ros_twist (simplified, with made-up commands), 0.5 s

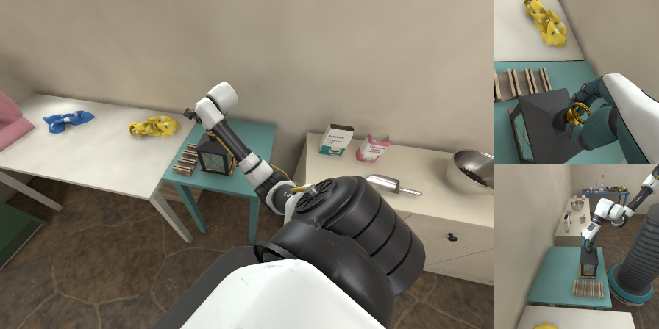R 530 -373 226, 0 0 -100, 96 -27 0, 18, tips 14 32 123, 24 65 125, 6 65 125, -10 40 62, -21 39 56. Base. Head -47 51. Camera 44 -60 719, 43 -45 -78, -73 -69 0

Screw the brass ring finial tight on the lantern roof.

twist: {linear: {x: 0.002, y: 0.001, z: -0.001}, angular: {x: 0.01, y: 0.01, z: -1.97}}
gripper: {position: 0.003}
thumb: {thumb_x: -0.001, thumb_y: -0.015, thumb_z: 0.009}
index: {index_x: 0.002, index_y: 0.008, index_z: 0.003}
middle: {middle_x: 0.002, middle_y: 0.004, middle_z: 0.004}
ring: {ring_x: 0.000, ring_y: 0.001, ring_z: -0.006}
little: {little_x: -0.002, little_y: 0.003, little_z: -0.008}
cmd_vel: {linear: {x: 0.000, y: 0.000}, angular: {z: 0.000}}
head: {pan: 0.00, tilt: 0.00}
